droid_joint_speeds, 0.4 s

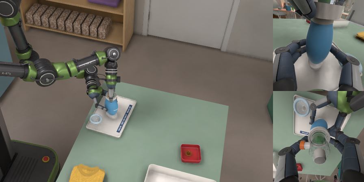R joints -40 54 41 -38 -110 -72, 613 144 1007, 0 0 -100, -23 97 0, 49, tips 0 -33 145, 12 34 147, -12 33 146. L joints 14 1 81 82 -82 2, 605 147 922, 85 -47 -23, -48 -88 2, 54, tips 0 35 144, 12 -36 146, -12 -36 146. Torso joints 688. Base. Camera 954 -1142 2414, -11 69 -72, 98 21 5

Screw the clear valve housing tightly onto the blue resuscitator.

[-0.02, -0.08, 0.14, -0.06, 0.06, -0.16, 0.60, 0.000, -0.040, 0.009, 0.000, 0.037, 0.005, 0.000, 0.037, 0.005, 0.00, 0.00, 0.00, 0.00, 0.00, 0.00, 0.69, 0.000, 0.000, 0.000, 0.000, 0.000, 0.000, 0.000, 0.000, 0.000, 0.000, 0.000, 0.000, 0.000]
